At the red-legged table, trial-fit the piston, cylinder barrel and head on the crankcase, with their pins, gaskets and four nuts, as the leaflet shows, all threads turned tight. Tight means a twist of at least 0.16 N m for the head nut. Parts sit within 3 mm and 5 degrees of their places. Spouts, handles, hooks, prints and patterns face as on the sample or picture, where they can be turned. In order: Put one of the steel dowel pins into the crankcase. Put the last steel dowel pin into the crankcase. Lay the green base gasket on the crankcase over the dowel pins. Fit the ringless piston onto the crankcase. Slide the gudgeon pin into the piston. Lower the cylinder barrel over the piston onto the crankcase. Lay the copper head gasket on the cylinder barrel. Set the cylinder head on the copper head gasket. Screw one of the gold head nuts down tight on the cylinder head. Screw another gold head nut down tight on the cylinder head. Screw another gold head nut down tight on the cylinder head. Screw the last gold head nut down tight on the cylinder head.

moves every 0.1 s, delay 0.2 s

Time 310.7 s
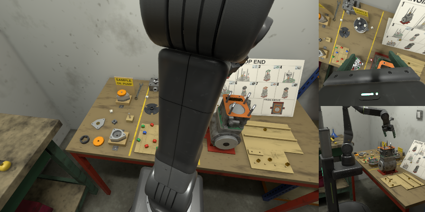C545 R558596383490593535596499529101e511509290 E509546

R470523537493483497500
R470523537493483496500
R471524538494483496500
R471523537494483495500
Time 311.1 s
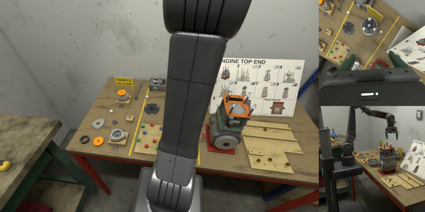C545 R545607400488597520585500553101e515512308 E509546

R471523537494483495500
R471522537495483495500
R472522537496483494500
R472522537496483494500
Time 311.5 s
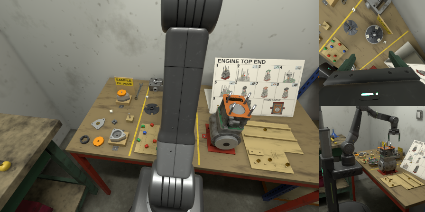C545 R532617416492599508568500573101e514519328 E509546

R472523538496483494500
R473523538496483493500
R473522538497483493500
R473522538498483493500
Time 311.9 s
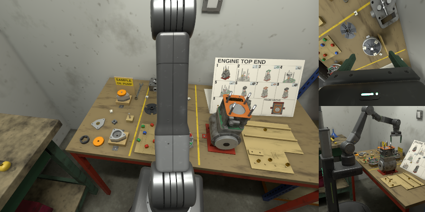C545 R522626431499600500550500587101e508529347 E509546

R473523538498483492500
R474525537499484492500
R476528535499485493500
R484534524500489496500
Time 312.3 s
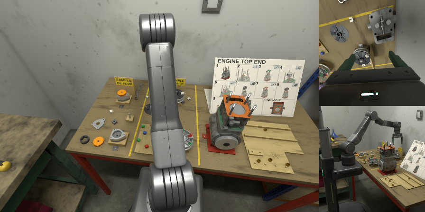C545 R508638450513599497523500597101e498545364 E509546

R491537513500494498500
R497528505501497499500
R499519501
R501509499
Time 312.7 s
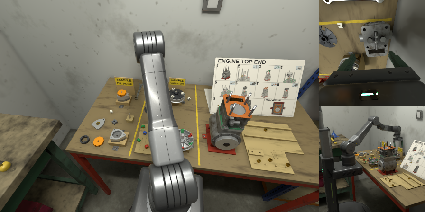C546 R502652460519598497509501600101e492560374 E509546

hold
hold
hold
hold
hold
